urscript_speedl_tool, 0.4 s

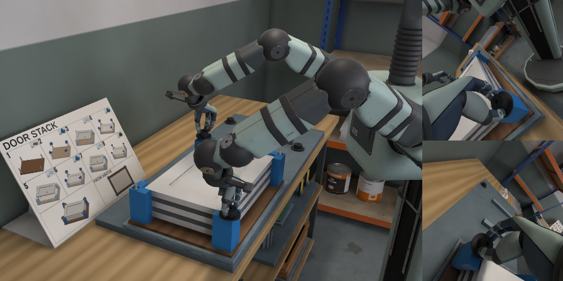R -8 552 1335, -3 100 1, 63 1 77, 25, tips 15 21 104, 20 58 105, 5 59 105, -8 36 47. L 61 558 867, 0 100 0, -40 0 -92, 24, tips 10 -20 104, 20 -58 105, 4 -56 105, -9 -36 47. Base. Camera 716, 1 41 91, 100 -3 0

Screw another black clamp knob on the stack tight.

speedl(in_tool([0.001, 0.001, 0.001, 0.00, 0.01, 1.99]), a=5) # right
rq_move(223) # right
set_thumb([-0.002, -0.001, -0.001]) # right
set_index([0.000, 0.000, 0.000]) # right
set_middle([0.001, 0.003, 0.000]) # right
set_ring([0.000, 0.000, 0.000]) # right
speedl(in_tool([0.001, 0.000, 0.000, -0.01, -0.01, 2.07]), a=5) # left
rq_move(224) # left
set_thumb([0.002, -0.003, 0.000]) # left
set_index([0.000, 0.000, 0.000]) # left
set_middle([0.002, -0.003, 0.001]) # left
set_ring([0.000, -0.003, 0.000]) # left
set_base([0.000, 0.000, 0.000])
